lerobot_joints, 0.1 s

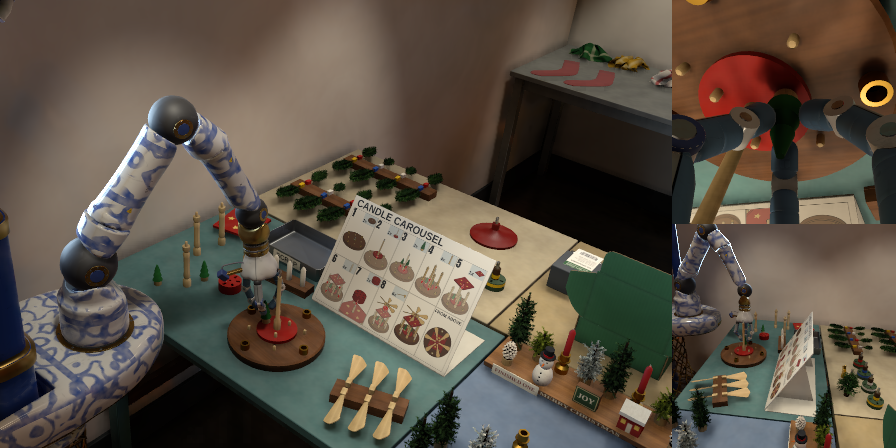R joints 19 28 4 123 -26 28 -29, 429 -147 823, 2 -18 -98, 81 58 -9, 19, tips 0 -15 146, 16 10 146, -16 10 146. Torso joints 492. Base. Camera -661 -1124 1937, 70 50 -51, 62 -78 9
{"j1.pos": 18.9, "j2.pos": 27.6, "j3.pos": 4.0, "j4.pos": 123.2, "j5.pos": -25.9, "j6.pos": 27.7, "j7.pos": -28.6, "grip.pos": 14, "thumb_x.pos": 0.0, "thumb_y.pos": -14.8, "thumb_z.pos": 145.7, "index_x.pos": 16.4, "index_y.pos": 10.0, "index_z.pos": 146.2, "middle_x.pos": -16.1, "middle_y.pos": 9.8, "middle_z.pos": 146.2, "t1.pos": 492.3, "forward.pos": 0.0, "left.pos": 0.0, "turn_left.pos": 0.0}

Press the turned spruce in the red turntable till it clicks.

{"j1.pos": 18.9, "j2.pos": 27.6, "j3.pos": 4.0, "j4.pos": 123.2, "j5.pos": -25.9, "j6.pos": 27.7, "j7.pos": -28.5, "grip.pos": 16, "thumb_x.pos": 0.0, "thumb_y.pos": -18.8, "thumb_z.pos": 145.8, "index_x.pos": 16.2, "index_y.pos": 10.3, "index_z.pos": 146.2, "middle_x.pos": -17.0, "middle_y.pos": 10.5, "middle_z.pos": 146.2, "t1.pos": 492.3, "forward.pos": 0.0, "left.pos": 0.0, "turn_left.pos": 0.0}
